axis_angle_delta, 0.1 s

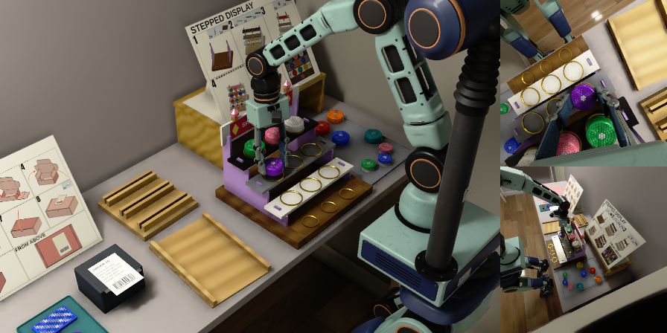R 440 87 152, -16 4 -99, 26 97 0, 53. Base. Camera -510 1113 1206, 56 -56 -61, -71 -70 -1

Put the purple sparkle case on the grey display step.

position: 0.1 -0.1 -0.8; rotation: 0.50 -0.50 0.71 0.7; gripper: 5.0
